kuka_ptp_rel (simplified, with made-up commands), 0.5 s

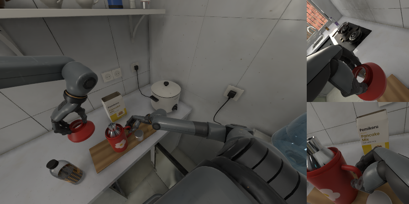R joints 8 56 -36 117 65 -27 46, 512 -98 118, -10 78 -62, 99 12 -1, 14, tips 17 32 124, 25 62 125, 6 62 125, -14 62 121. L joints 115 45 -105 89 -79 104 -35, 510 104 323, 0 -1 -100, -2 -100 1, 44, tips 17 -17 123, 26 -77 125, 6 -77 125, -15 -71 121. Torso joints 746. Base. Camera 123 -43 678, 64 -38 -67, -51 -86 0

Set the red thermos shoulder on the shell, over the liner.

R: PTP_REL {A1 0.06, A2 0.04, A3 0.11, A4 0.17, A5 -0.12, A6 -0.19, A7 0.27}
R: GRIP(13.8)
L: PTP_REL {A1 -2.77, A2 -12.63, A3 -7.04, A4 -21.86, A5 30.51, A6 4.59, A7 37.69}
L: GRIP(28.7)
SET_torso({t1 -1.8})
